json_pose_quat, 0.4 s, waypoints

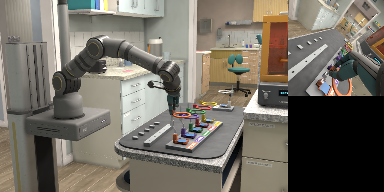R 538 69 157, -9 4 -99, 3 100 3, 1, tips 14 30 104, 13 51 105, 5 38 53. Base. Camera 961 -1158 481, -40 89 -19, 91 41 -1
{"arm": {"position": [0.538, 0.069, 0.157], "rotation": [0.048, -0.016, -0.999, -0.017], "gripper": 0.001, "thumb": [0.014, 0.030, 0.104], "index": [0.013, 0.051, 0.105], "middle": [0.005, 0.038, 0.053]}, "base": [0.000, 0.000, 0.000]}

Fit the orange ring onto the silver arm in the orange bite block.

{"arm": {"position": [0.538, 0.069, 0.145], "rotation": [0.049, -0.016, -0.999, -0.016], "gripper": 0.000, "thumb": [0.016, 0.048, 0.097], "index": [0.016, 0.034, 0.098], "middle": [0.005, 0.037, 0.053]}}
